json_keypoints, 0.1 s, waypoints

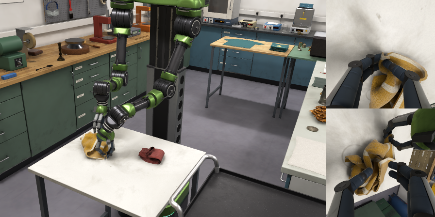R 561 -56 216, 58 21 -79, 74 27 62, 35, tips 0 -26 145, 12 25 146, -12 25 147. L 636 51 142, 0 0 -100, 68 -73 0, 0, tips 0 12 144, 12 -4 146, -12 -4 146. Base. Camera 1760 936 1045, -82 -41 -41, -47 88 4
{"right": {"points": [491.9, -80.6, 310.9, 541.2, -63.0, 199.5, 581.6, -48.3, 233.1], "thumb": [0.0, -26.4, 145.4], "index": [11.5, 25.2, 146.4], "middle": [-11.5, 25.4, 146.8]}, "left": {"points": [636.1, 50.3, 261.9, 643.2, 43.5, 141.9, 629.6, 58.2, 141.9], "thumb": [0.0, 12.5, 144.4], "index": [11.5, -4.0, 146.2], "middle": [-11.5, -3.9, 145.8]}, "base": [0.0, 0.0, 0.000]}

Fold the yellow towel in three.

{"right": {"points": [499.3, -77.6, 327.3, 545.0, -61.6, 214.1, 586.7, -46.4, 246.4], "thumb": [0.0, -26.6, 145.3], "index": [11.5, 25.4, 146.3], "middle": [-11.5, 25.6, 146.7]}, "left": {"points": [635.8, 51.0, 260.9, 642.5, 44.4, 140.9, 628.9, 59.1, 141.0], "thumb": [0.0, -12.6, 130.5], "index": [11.5, 16.9, 134.9], "middle": [-11.5, 15.6, 135.3]}, "base": [0.3, 1.0, 0.000]}
